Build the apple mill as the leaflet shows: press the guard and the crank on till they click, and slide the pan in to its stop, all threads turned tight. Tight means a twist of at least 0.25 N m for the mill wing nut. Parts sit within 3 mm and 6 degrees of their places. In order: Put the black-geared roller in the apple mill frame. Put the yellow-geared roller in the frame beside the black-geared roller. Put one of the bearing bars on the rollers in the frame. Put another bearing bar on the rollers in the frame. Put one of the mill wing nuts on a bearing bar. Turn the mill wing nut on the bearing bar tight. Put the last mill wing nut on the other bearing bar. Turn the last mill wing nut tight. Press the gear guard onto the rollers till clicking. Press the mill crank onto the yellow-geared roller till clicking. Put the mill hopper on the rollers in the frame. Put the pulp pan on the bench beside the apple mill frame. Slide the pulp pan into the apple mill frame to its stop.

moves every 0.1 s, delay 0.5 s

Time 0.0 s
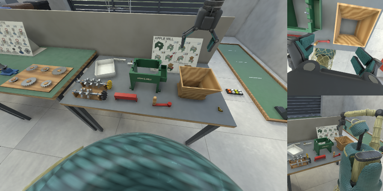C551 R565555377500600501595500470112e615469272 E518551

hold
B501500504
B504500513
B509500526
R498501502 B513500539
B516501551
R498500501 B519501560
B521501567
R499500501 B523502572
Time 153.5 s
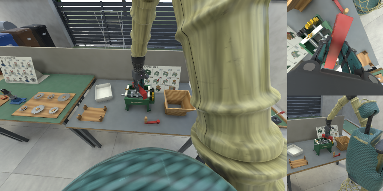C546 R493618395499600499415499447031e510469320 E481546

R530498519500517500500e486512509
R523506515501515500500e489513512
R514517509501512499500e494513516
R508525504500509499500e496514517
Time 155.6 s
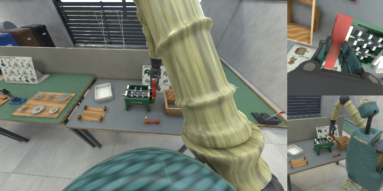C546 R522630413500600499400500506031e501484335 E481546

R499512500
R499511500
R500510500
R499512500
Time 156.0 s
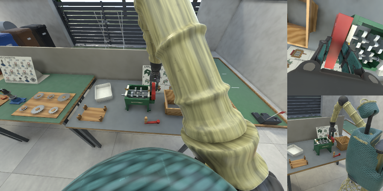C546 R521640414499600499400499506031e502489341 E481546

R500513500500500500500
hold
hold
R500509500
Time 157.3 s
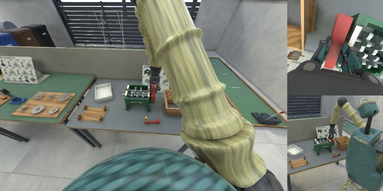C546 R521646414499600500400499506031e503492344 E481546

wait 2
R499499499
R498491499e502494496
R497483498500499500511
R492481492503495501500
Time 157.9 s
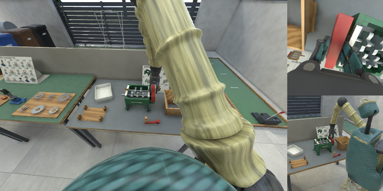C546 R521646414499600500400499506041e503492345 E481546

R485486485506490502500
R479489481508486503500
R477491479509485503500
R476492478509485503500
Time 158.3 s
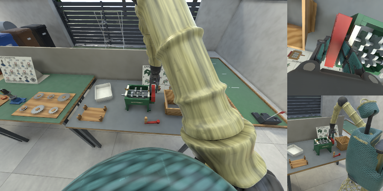C546 R521644414499600500400499506038e503491343 E481546

R475492477509484503500
R475492477509484503500
R476493477509485504500
R476495477509484504500
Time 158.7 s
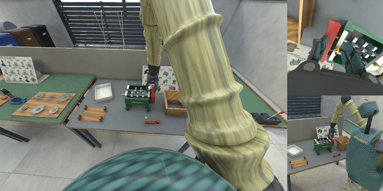C546 R514638407495599509401496489052e507482336 E481546

R477496478509484504500
R477499478508484504500
R477502478508484505500
R479505478508484506500e548514522
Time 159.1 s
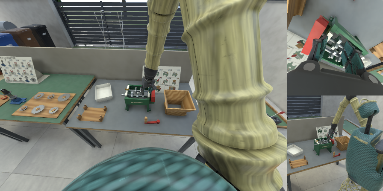C546 R503634397487597521406495465052e519473331 E481546

R481509478508485506500e545521527
R482515478507485506500
R484521478507484507500
R489528477506484508500
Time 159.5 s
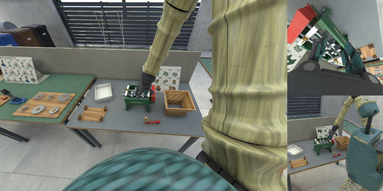C546 R493633388476592530418497443052e537470332 E481546

R497533476505484508500
R510535473505486508500e556562537
R523534473504489507500e560560527
R535531475502492505500
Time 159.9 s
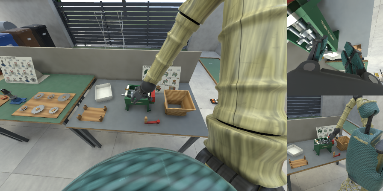C546 R485638378461586533433499425052e556478344 E481546

R543527480501495503500
R547523486501496502500
R547521490500496502500
R548520493500496502500e568529473
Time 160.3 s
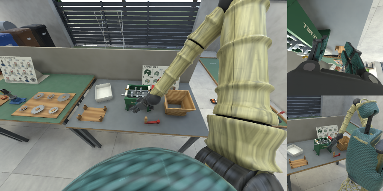C546 R486651367445578530451500413052e576501361 E481546

R548519496501496502500e566527466
R545518498501496502500e562526462
R542516499500496502500
R536514500500497501500
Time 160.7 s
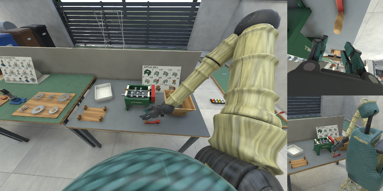C546 R505663360439575528459500409052e605521363 E481546

R531512501500498501500
R525509501500498500500
R520507500501498500500
R515505500
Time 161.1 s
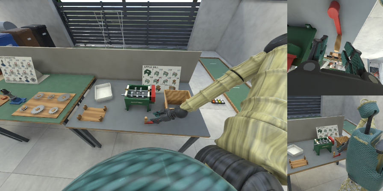C546 R525671359435572525464500407052e635534349 E481546

R510504500500499500500
R505502501
hold
hold
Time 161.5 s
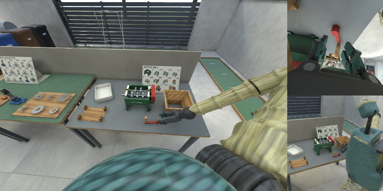C546 R538676359433571522468500405052e653544332 E481546

hold
hold
R495505502
R490511505
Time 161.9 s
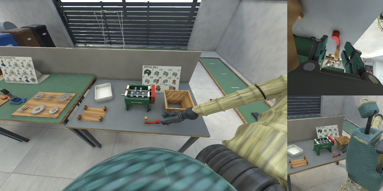C546 R542677359432570522469500405052e659547326 E481546

R487515506499499500500
R486515507
R486514506
R486513504
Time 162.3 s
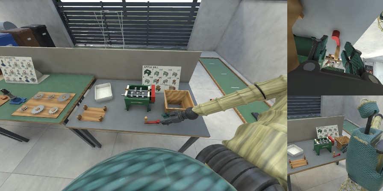C546 R542677359432570522469500405052e659547326 E481546

R488512503
R491510503
R495505502
R498501500
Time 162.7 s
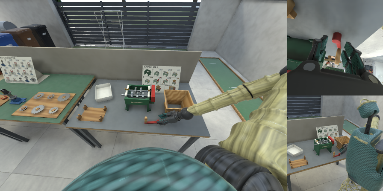C546 R536684362432571520470499405052e654552334 E481546

hold
R499499499500500500460
R499499500500500500460
R500500500500500500460
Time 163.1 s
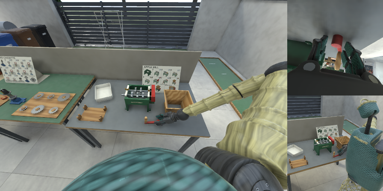C546 R531689363432571520470499405052e650558341 E481546

R500500500500500500464
hold
hold
hold
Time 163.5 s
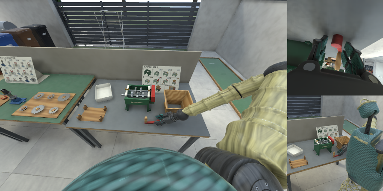C546 R531689363432570520470499405046e649558342 E481546

R498497499500500497500
R498494499501500494500
R496490500501499490500e458457531
R495488500500499488500e447450534
R495486500500500486500e436446534
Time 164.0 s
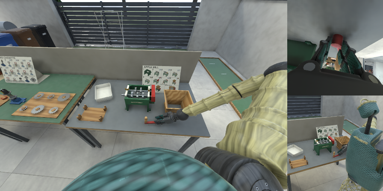C546 R531689363432570520470499405029e649558342 E481546

R496486500501500486500e433448528
R496485499501500485500e429450523
R496486500501500485500e426453519
R495486499501500485500e423456514
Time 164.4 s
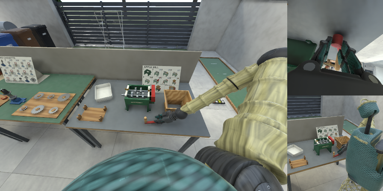C546 R530686363440577521471503404029e639548349 E481546

R495486500501500484500e421459508
R495486500501500483500e417461502
R496487500501500484500e416465497
R496487499501500484500e416469491
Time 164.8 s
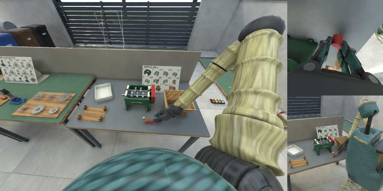C546 R529680363457588522472510405029e611525362 E481546

R496487499501500484500e416473486
R496488499500500484500e416478481
R496486500500500485500e420480475
R496482500501500487500e426480469
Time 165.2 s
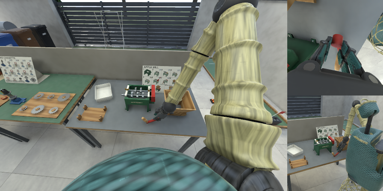C546 R527675363479595524475519405029e577507365 E481546

R497480499501500489500e435481465
R498481499500500492500
R498486500500500495500
R499493501
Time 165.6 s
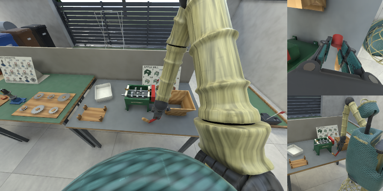C546 R526669363502597525481525405029e541496360 E481546

hold
hold
hold
R499499499
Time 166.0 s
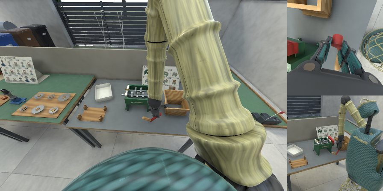C546 R525662363516595526485529405029e514487346 E481546

hold
hold
hold
R499499499e504500501
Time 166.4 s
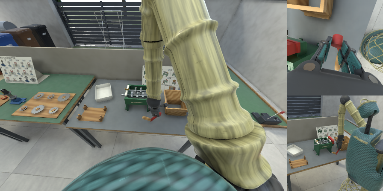C546 R525661363517595526485529405029e509486342 E481546

Re512499504
Re518499507
Re522500509
Re523500509
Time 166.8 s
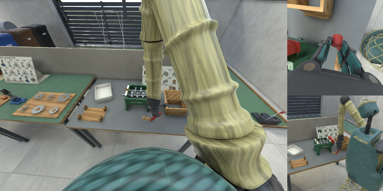C546 R525661363517595526485529405029e509486342 E481546

Re524501509
Re526502509
R500500499e528502510
Re529503511
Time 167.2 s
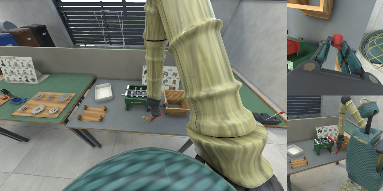C546 R525661363517595526485529405029e513486344 E481546

Re530504511
Re532505510
Re533506510
Re534508511
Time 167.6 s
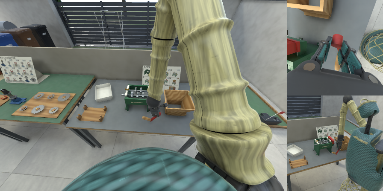C546 R525661363518595526485529406029e523486348 E481546

Re535509511
Re536511510
R500500500499499500500e537512509
Re536514509
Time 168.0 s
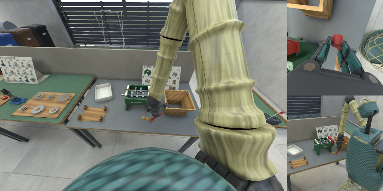C546 R525661363518595526485529406029e536488352 E481546

Re536515509
Re536517509
R499499499e536518508
Re535520507
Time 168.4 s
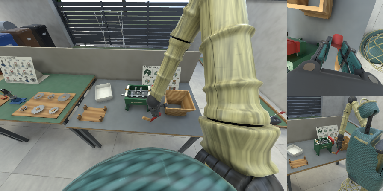C546 R525661363518595526485529405029e550492357 E481546

Re534521506
R499500500e534523506
Re533524505
Re530524504
